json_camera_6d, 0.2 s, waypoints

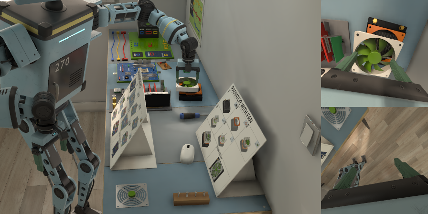R -370 172 1256, -3 85 53, -44 47 -77, 110. L 145 -142 1995, -1 85 52, 100 3 -2, 94. Base. Camera 1021, 2 -85 -53
{"right": {"position": [-0.370, 0.172, 1.256], "rotation": [0.898, 0.256, -0.358, -0.439, 0.467, -0.768], "gripper": 0.110}, "left": {"position": [0.145, -0.142, 1.995], "rotation": [0.037, -0.522, 0.852, 0.999, 0.031, -0.025], "gripper": 0.094}, "base": [0.000, 0.000, 0.000]}

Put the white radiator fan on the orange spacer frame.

{"right": {"position": [-0.370, 0.172, 1.256], "rotation": [0.898, 0.256, -0.358, -0.439, 0.467, -0.768], "gripper": 0.110}, "left": {"position": [0.143, -0.157, 2.025], "rotation": [0.030, -0.526, 0.850, 1.000, 0.022, -0.022], "gripper": 0.097}, "base": [0.000, 0.000, 0.000]}
